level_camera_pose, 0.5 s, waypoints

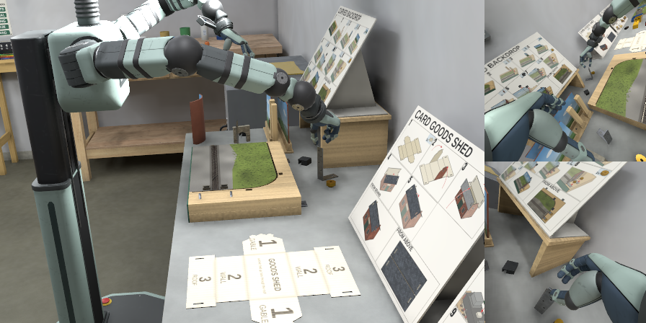R 188 474 1405, -9 93 34, 88 -8 46, 20, tips 13 23 104, 20 55 105, 5 56 105, -9 34 56. L -40 324 1748, -11 95 -29, -93 0 37, 81, tips 13 10 103, 18 -89 104, 3 -89 105, -11 -90 102. Base. Camera 590, -2 35 94, 100 5 0
R547618601491593534588492546020t500500500i500500500m500500500r500500500 L490581687489595471407500537081t500500500i500500500m500500500r500500500 B500500500

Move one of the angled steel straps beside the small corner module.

R546625601492593535589491545020t499500500r500501500
